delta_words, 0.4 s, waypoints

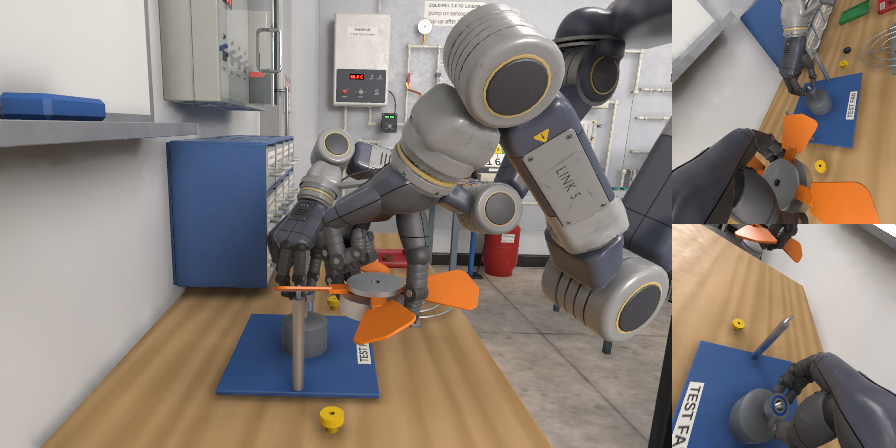R -44 252 691, 0 100 0, -46 0 -89, 23, tips 15 29 124, 25 67 126, 5 65 125, -10 43 56, -22 42 51. L 44 162 433, 0 100 0, 71 0 -71, 63, tips 16 -7 125, 24 -84 125, 6 -85 125, -10 -43 56, -22 -42 51. Base. Camera 359, 0 21 98, 100 -2 0

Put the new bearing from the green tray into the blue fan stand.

R right 2 down 8 away 1 cw 25 close 15t504530489i497482494m501488495r500500500l501499500 L up 1 tipaway 0 close 15t501470496i498514498m500515497r500500500l501501501 B500499500
